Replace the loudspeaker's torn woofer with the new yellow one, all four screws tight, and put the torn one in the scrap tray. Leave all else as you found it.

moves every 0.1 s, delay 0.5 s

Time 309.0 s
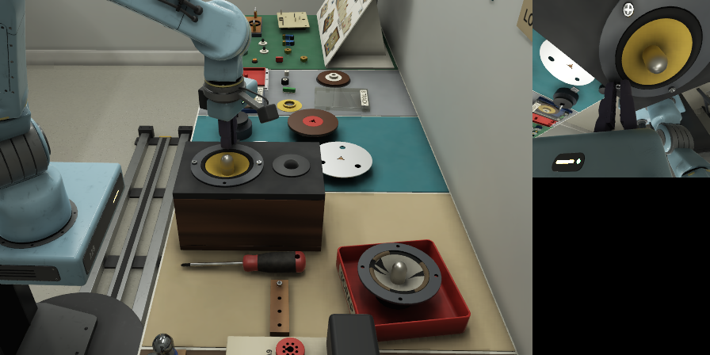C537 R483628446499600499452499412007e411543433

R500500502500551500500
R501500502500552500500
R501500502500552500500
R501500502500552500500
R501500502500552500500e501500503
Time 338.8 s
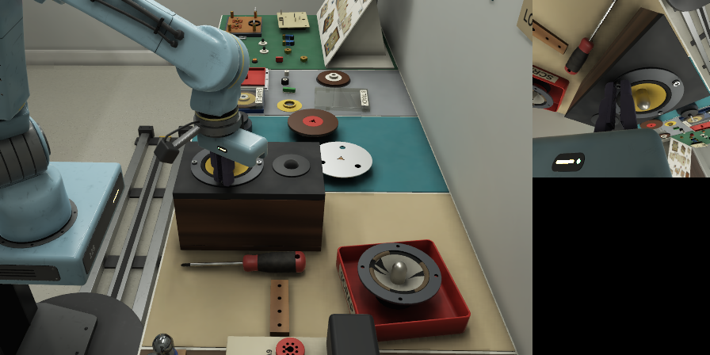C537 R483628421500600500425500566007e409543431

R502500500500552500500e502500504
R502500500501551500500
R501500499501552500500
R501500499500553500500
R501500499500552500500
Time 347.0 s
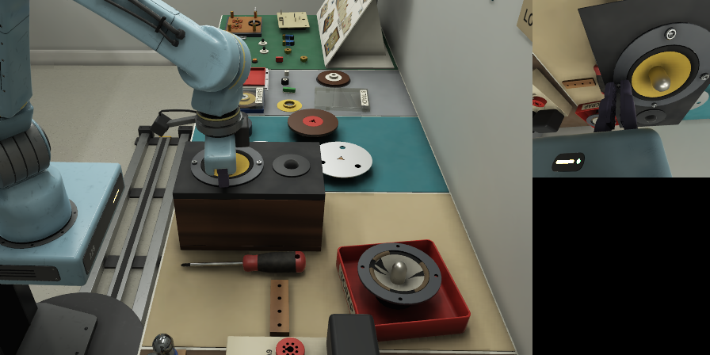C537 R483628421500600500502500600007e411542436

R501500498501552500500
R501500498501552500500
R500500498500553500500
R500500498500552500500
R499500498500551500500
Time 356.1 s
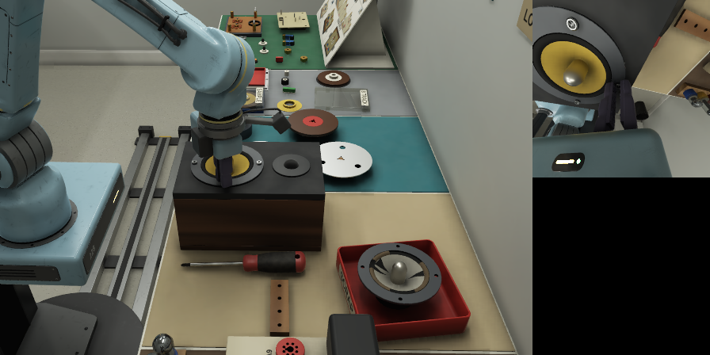C537 R484628419499600500540500408007e414542444

hold
hold
hold
hold
R500494499
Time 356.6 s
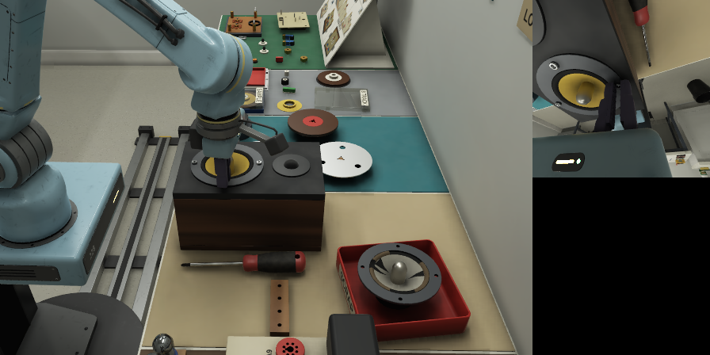C537 R483628419500600500482500402008e415542446

R500488497501498500523
R505483495502486499500
R512483493503472499500
R516489492505462498500
R518497491506457498500e513508481
R518501492505456496500e514509479
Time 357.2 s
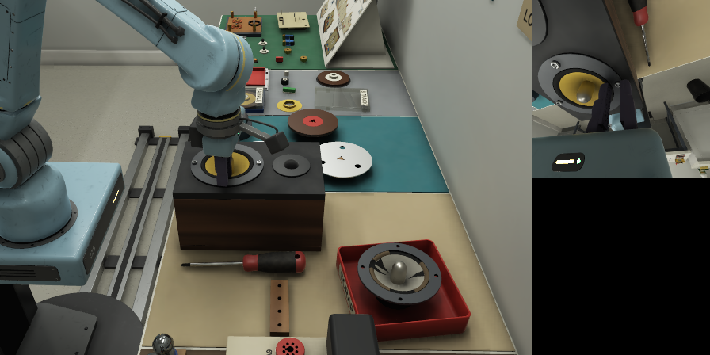C537 R483626419499600500483500402015e415542446

R518501493505454495500
R517500494505453494500
R517500495506452493500
R516499496506452491500
R515498497505452489500
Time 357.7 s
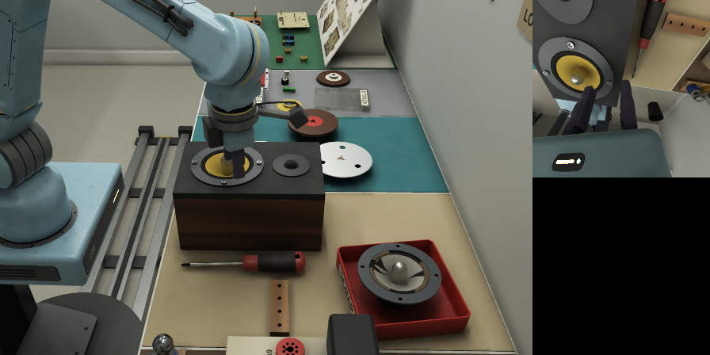C537 R490621415501600508542507410038e418544441

R513498497505453489500
R511498497505452488500e504511476
R510498496505452486500
R508497496505452484500
R507497495505452484500
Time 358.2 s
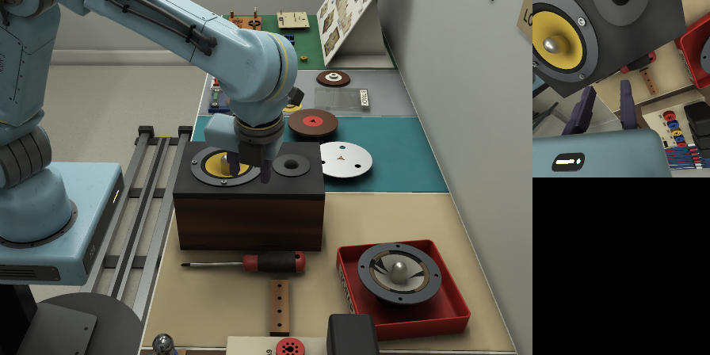C537 R499620412502598520597503476038e424549430

R506500494505452482500
R504505493505453481500
R503517495504459482500e500517473
R502532498503471487500e501517476
R501540501502484492500e504514482
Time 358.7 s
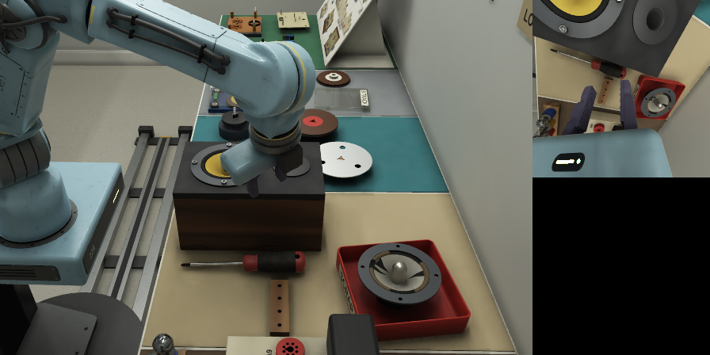C537 R505619410503595532577477559038e426555418

R501541504500494497500e505512488
R500536504e506510492
R500526503500500500500
R500514502
R500506501
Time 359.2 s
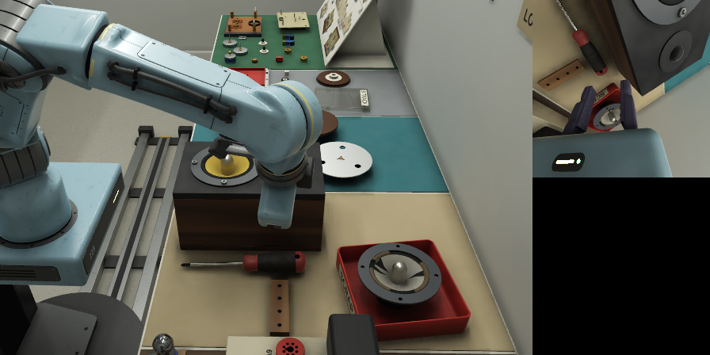C537 R507629408504590542512457590038e427563405

hold
hold
hold
hold
hold
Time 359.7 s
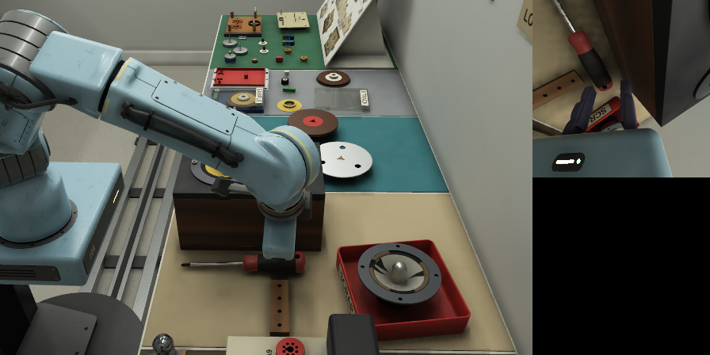C537 R507643410504590543508457590038e430568400

hold
R500504500497499500500
R501509500494498500500
R502515501491496500500
R502520501489495501500
R501520501490496501500
R500517500493497500500
R500512500
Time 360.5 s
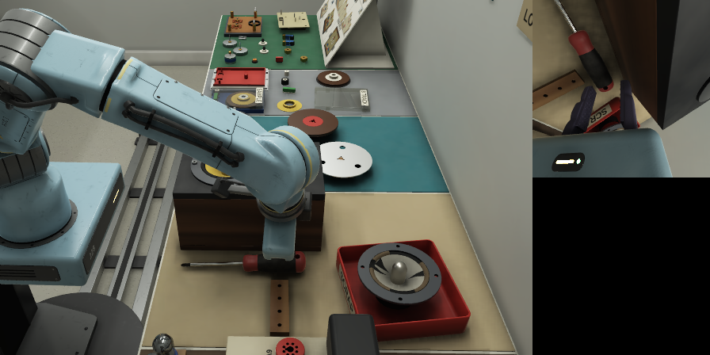C537 R507644410504592540508460591038e430568401

R500509500
R500506500
hold
hold
hold
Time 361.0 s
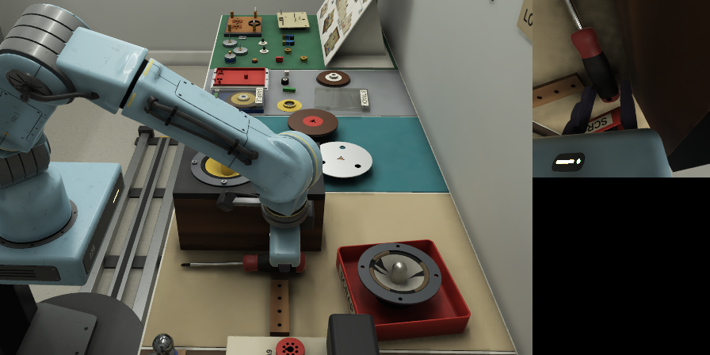C537 R507653410501597526501474597038e434568405

R500501500
R500503500
R500504500
R500504501
R500504501
R500504500
hold
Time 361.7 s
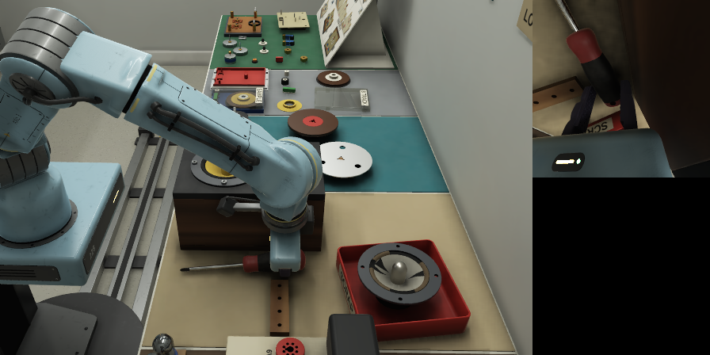C537 R508655410501597526501474597038e435569404

hold
hold
R500500500500500500462
hold
hold
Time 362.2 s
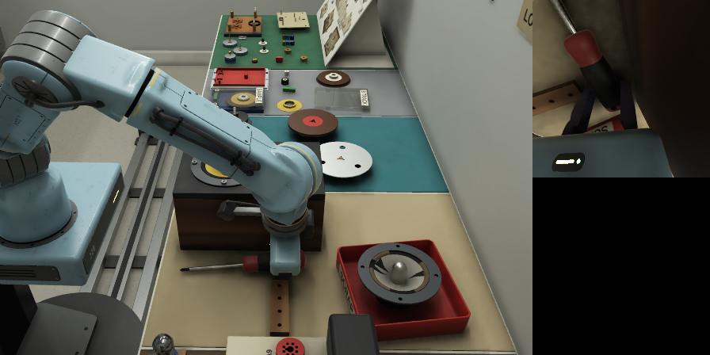C537 R508657410501597526501474597038e436570404

hold
hold
hold
hold
hold
R500499500
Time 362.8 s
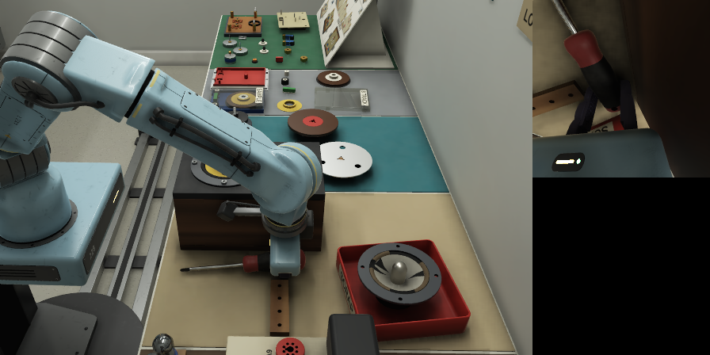C537 R508658410501597526501474597033e436570404

R500494500e500495499
R500486500e500487499
R500480500e501481500
R500476500e500478501
R500474500e499477502
R500476500e500478501
R500480500e501480500
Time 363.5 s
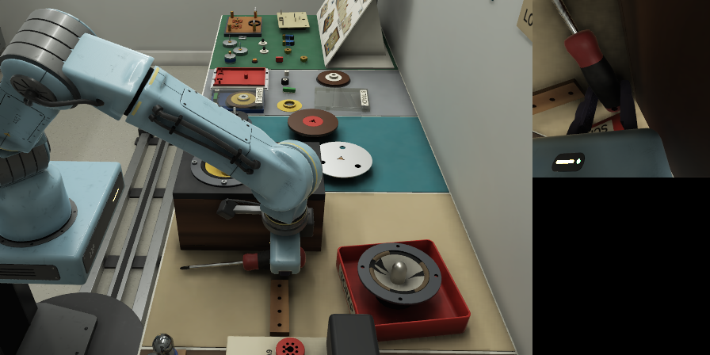C537 R508656410501597526501474597032e436569404

R500480500e501480500
R499479500e500480500
R500480500e500480500
R500481500e501480500
R500480500e501480500
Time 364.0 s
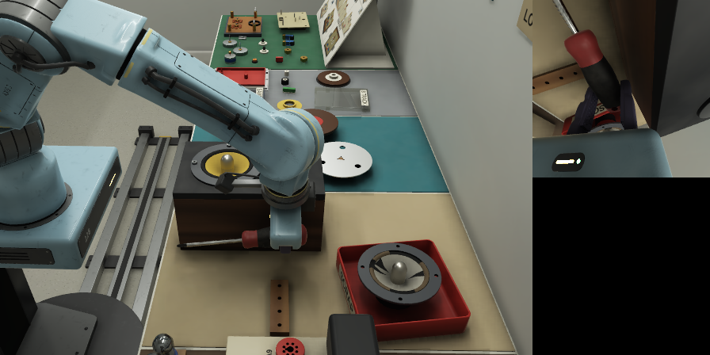C537 R508643410501597526501474597032e435557404

R500479500e500480500
R500480500e500481500
R500481500e501481500
R500485500e502482499
R500492500e503488498
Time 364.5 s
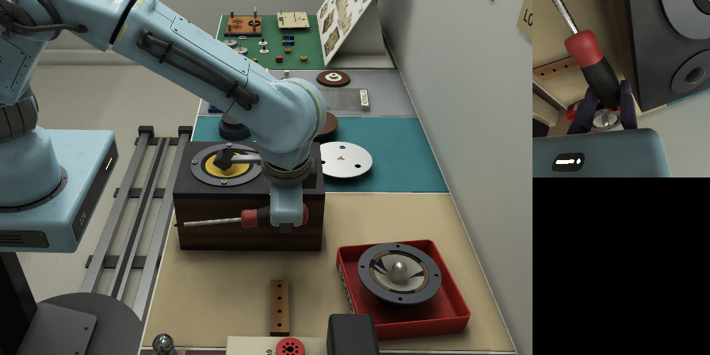C537 R508632410501597526501474597032e435547404

hold
hold
hold
hold
hold
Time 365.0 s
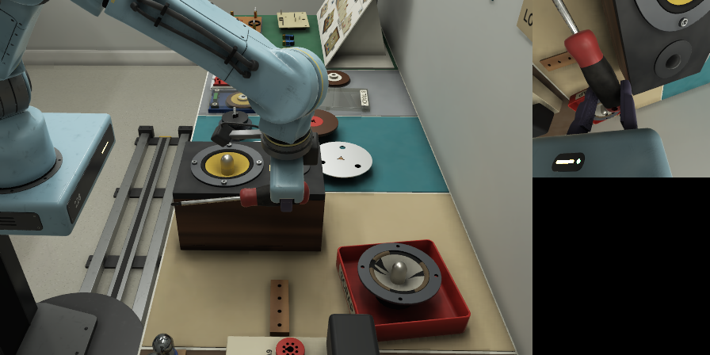C537 R508623410501597526501474597032e435536404

R502503492497505502500
R504506482493512503500
R505510468487522504500
R503509455482530504500
R498504449479536502500
R491496449477539500500
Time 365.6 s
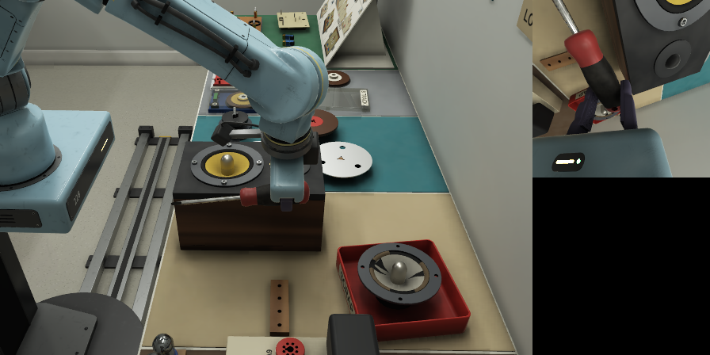C537 R508623410501597526501474597032e436535404

R482486454476540496500
R477480461477538493500e494479529
R472476472478535491500e490477531
R470476482480532489500e490477535
R470477491482528488500
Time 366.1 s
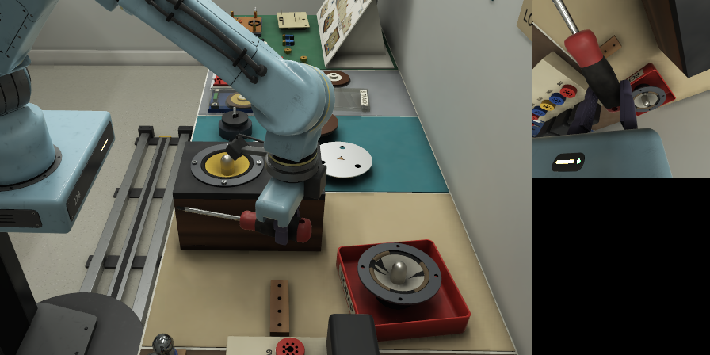C537 R509627392501600500544499590032e441534410

R469478498483526487500
R471481504484523487500
R478486511488517489500
R486492517493510493500
R493497517497505497500
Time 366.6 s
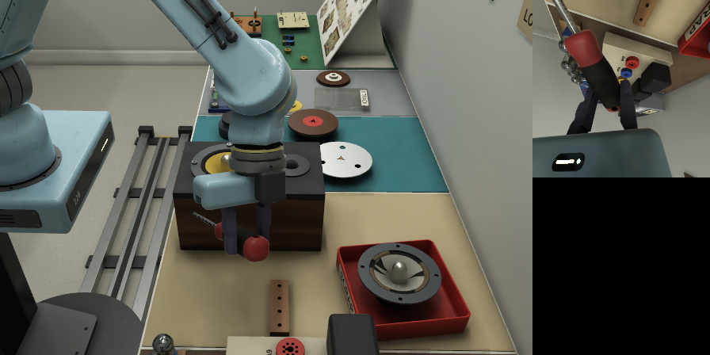C537 R497617373500592460591516538032e438524426

R498499515
R500500509
hold
hold
hold
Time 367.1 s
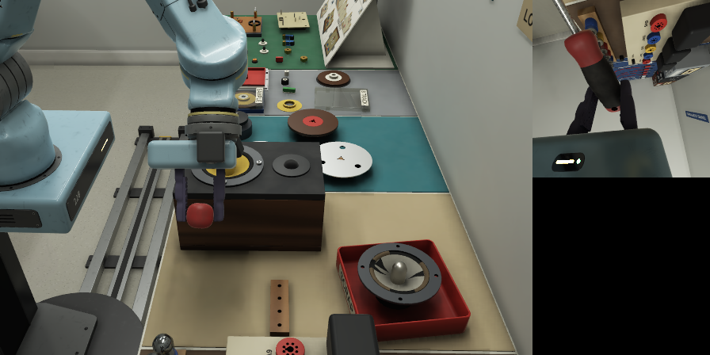C537 R484609376500579438600500501032e433516444

R500498503503500500500
R500494507507500500500
R500491511511500500500
R500489514514500500500
R500489515516500500500
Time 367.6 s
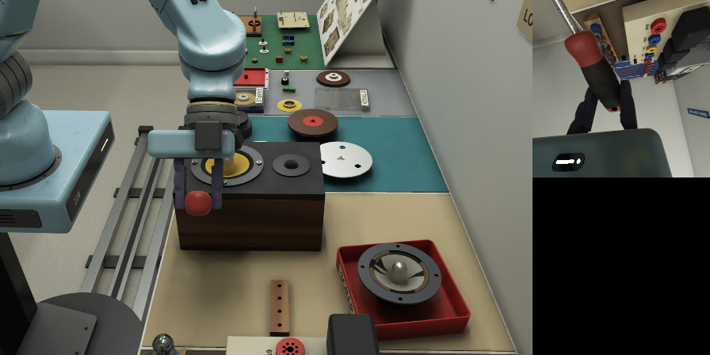C537 R483609380499578438600500499032e433515447

R500489516517501499500
R501490517517501499500
R501491517517500500500
R500491518518500500500
R500491518518500500500
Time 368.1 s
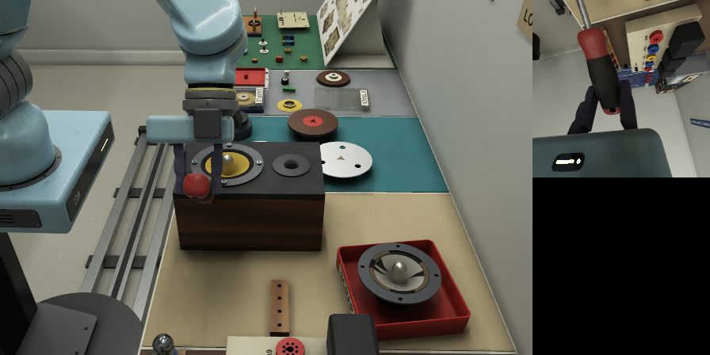C537 R483605385499587451600501499032e428513444

R500492518518500500500
R500493518517500500500
R500494519518501500500
R500494520518500500500
R500496519517500499500
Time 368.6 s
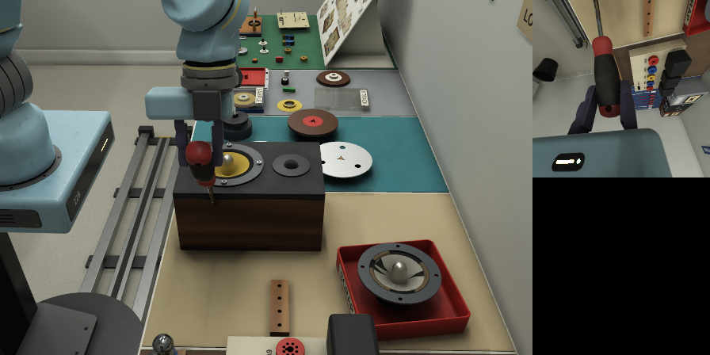C537 R483599394500598478600500499032e421510439

R500496518517500499500
R500496513516500500500
R500496504513500500500
R499496497508500500500
R499497492
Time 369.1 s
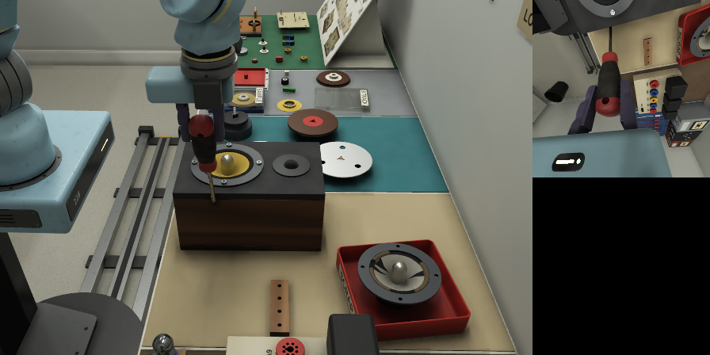C537 R483596403500600507600500499032e419510435

R500499493
hold
hold
hold
hold
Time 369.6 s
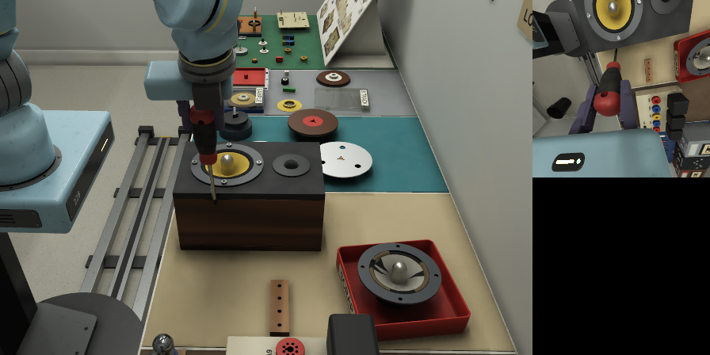C537 R483594406501596526600500499031e419511431

R500499500
hold
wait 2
R500493500
R500485500
R499472501500496499500
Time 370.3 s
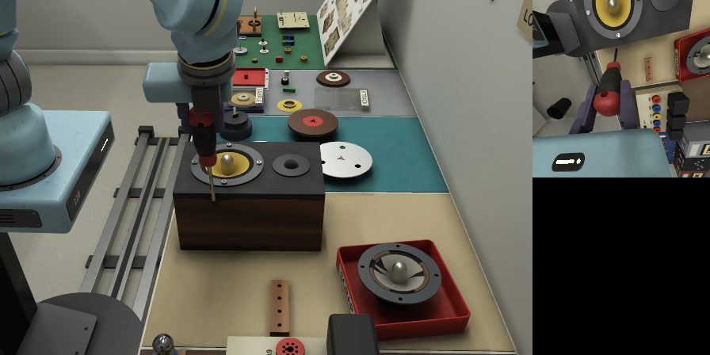C537 R483593405501596527600500499031e419512430

R499464503499489497500
R498471509497473493500
R497486513496457490500
R496495514495449489500
R495498512495448489500
R494499511495448490500
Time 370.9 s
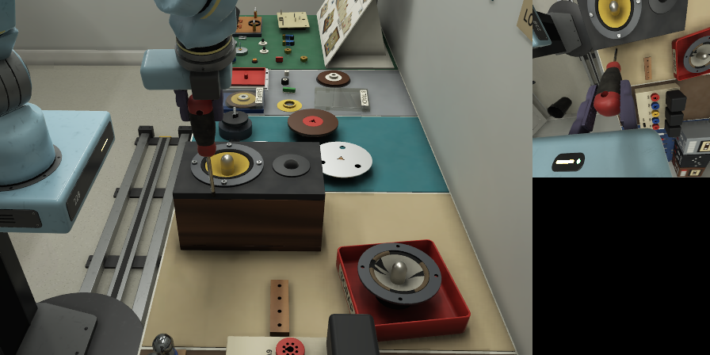C537 R483587405500596527600499501031e418511431

R494500510495448491500
R494500508495447492500
R496500506495447492500
R497500504495448493500
R498500503494447494500e492499500
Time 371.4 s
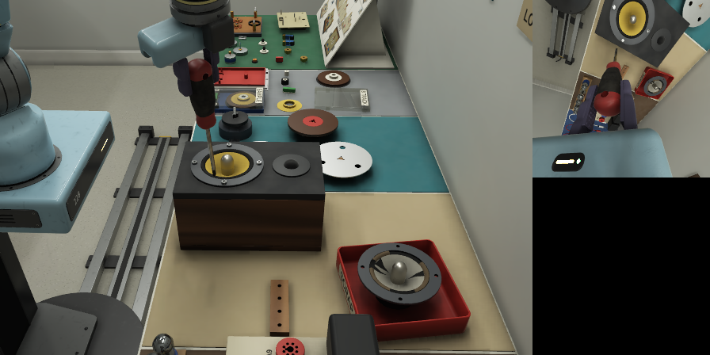C537 R481579411500598520570486570031e411507435

R499500502494446495500
R500500501495447497500
R503499501495447498500
R505500501495447498500
R506500501495448499500
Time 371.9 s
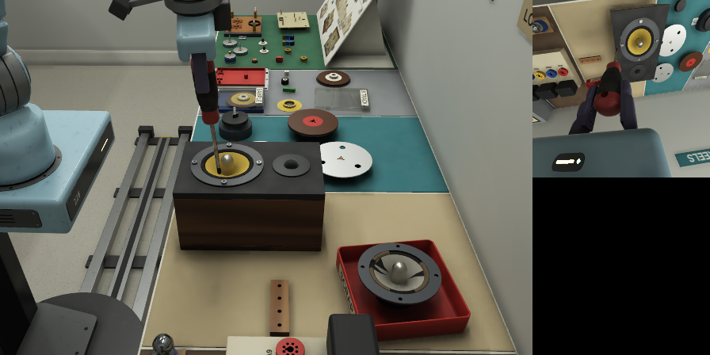C537 R479579415501599511479490597031e406505438

R507501502495452500500
R506505502497466500500
R503510501499483500500
R500508500500494500500
hold
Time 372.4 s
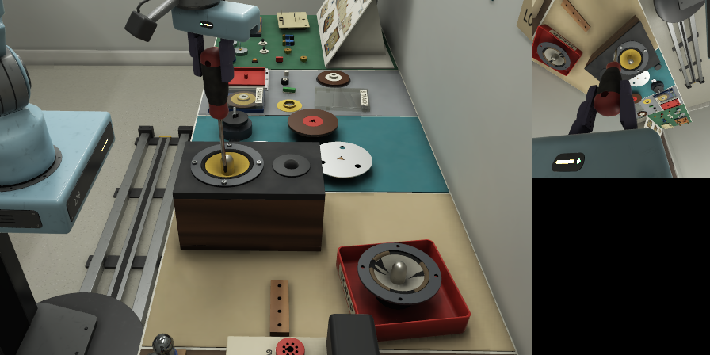C537 R480579415501600501406500534031e405505438

R500499500500500500500
hold
R500500500
hold
hold
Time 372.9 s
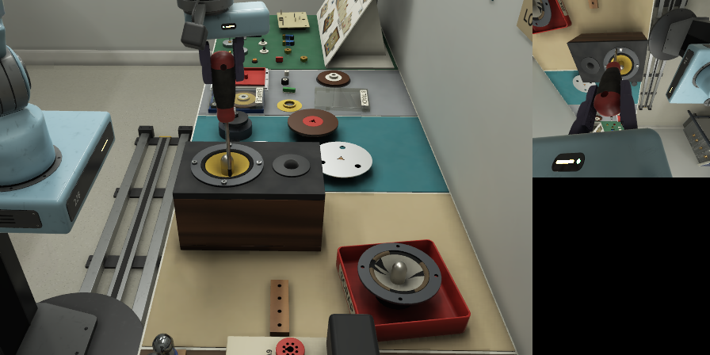C537 R482582416501600497402501482031e406506436

hold
R499500501
R498501502
R496501503499500500500
R496501503
R496501503
R496502503500499501500
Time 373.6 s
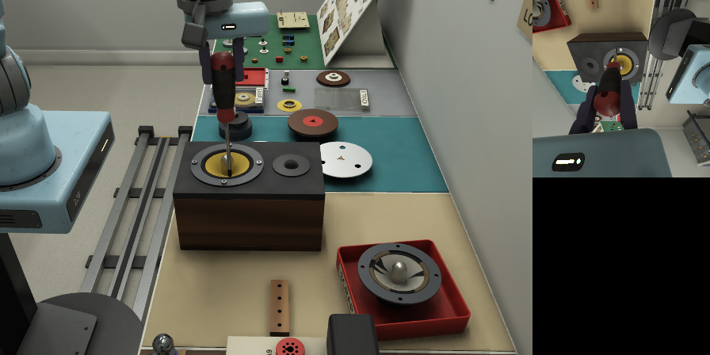C537 R482582416501600497402500482031e406506436

R496503502
R498504501500500500500
R500504500
R500505500
R500505501
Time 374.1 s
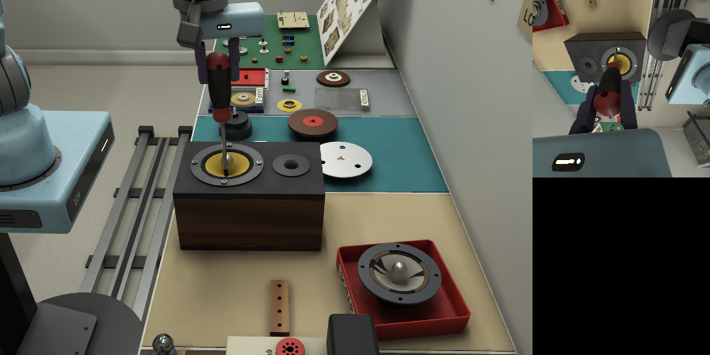C537 R480583418501600496402500482031e405505437

R500505500
R500505500
R500500500
hold
hold
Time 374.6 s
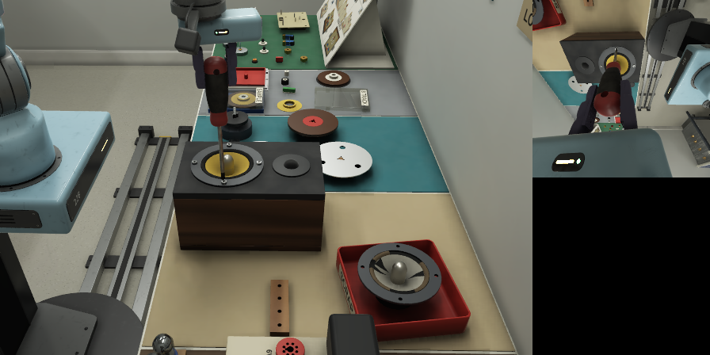C537 R479585418500600496402500482031e405505437

hold
hold
hold
hold
R500500501
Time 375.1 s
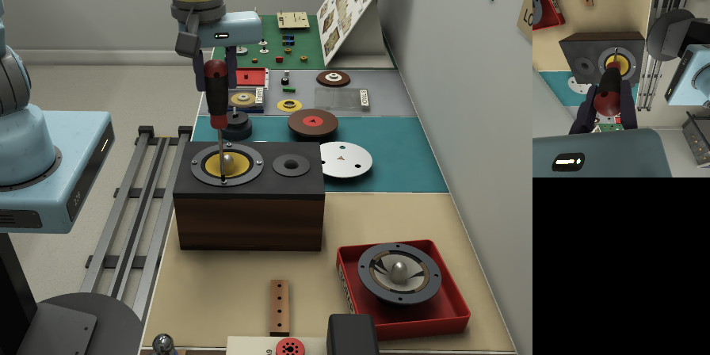C537 R479586418500600496402500482031e405506437

R500502501
R500504501500503500500
R499505503500520500500
R499504505500539501500
R499504506500548501500
R500504506500550501500
R501504507500551501500
R503503507500551501500
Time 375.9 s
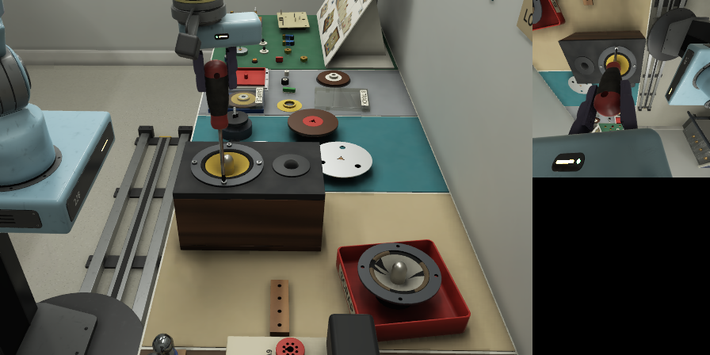C537 R479586419501600497401500483031e405505437

R504503506500552501500
R505503505500553501500
R505503504501553501500
R506503502501553501500
R507503501501553501500
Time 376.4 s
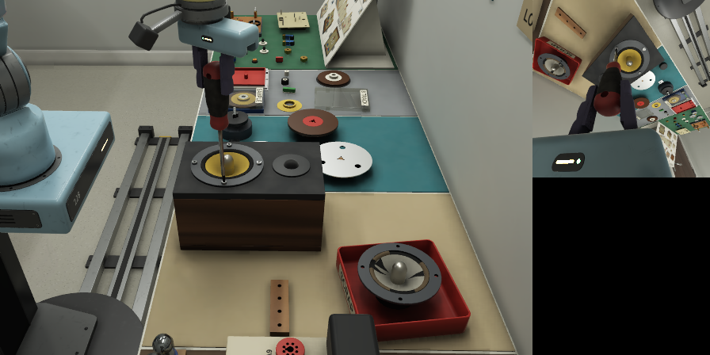C537 R479587422498600497421500562031e407505440

R507503501501553501500
R507503499501553501500
R507503498501554501500e507503498
R506504496501555501500e506502498
R504503495501552500500e504501500
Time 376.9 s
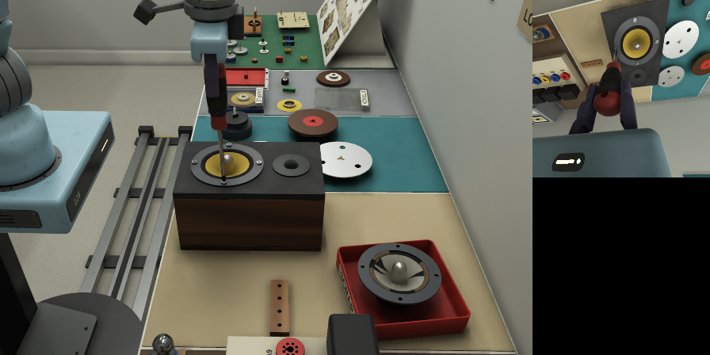C537 R482587424497600500506500600031e410506442

R503504497501534500500
R502504499501514501500
hold
R500504500501501500500
hold
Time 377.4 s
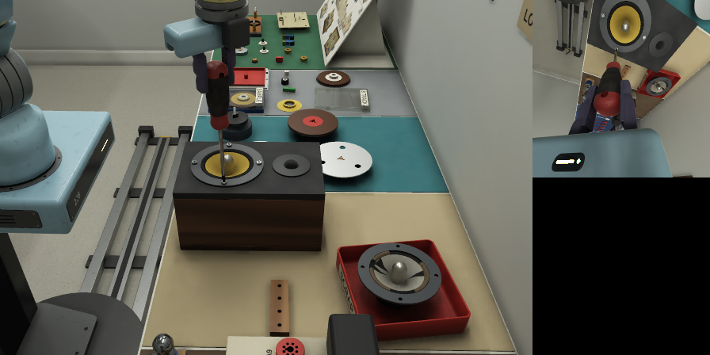C537 R486587423498600503587500549031e413507442

R500504500501502500500
R501504498501519500500
R502504496501538500500
R501504494501548500500
R500504493501551500500
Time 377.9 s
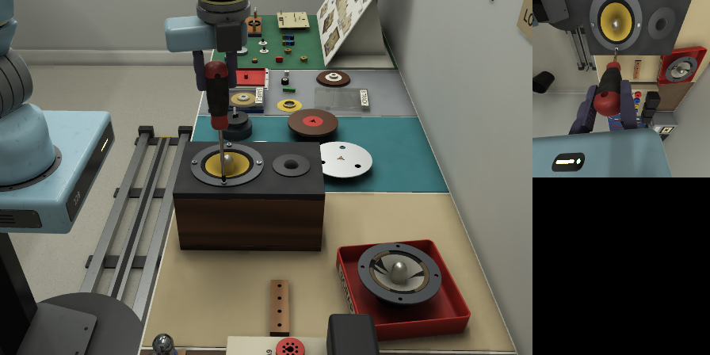C537 R487587422499600503598500520031e414507443

R499504493500551500500
R498504494500550500500
R498504496500534500500
hold
hold
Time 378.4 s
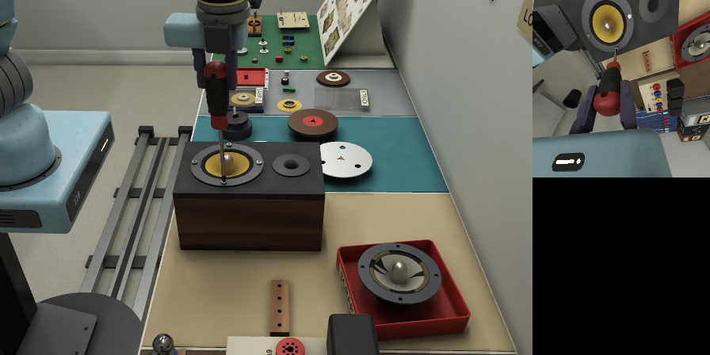C537 R487587420501600503597500475031e414507444

R500504500500503500500
hold
R500503500500502500500
R500502500500497500500
R501500501500493500500
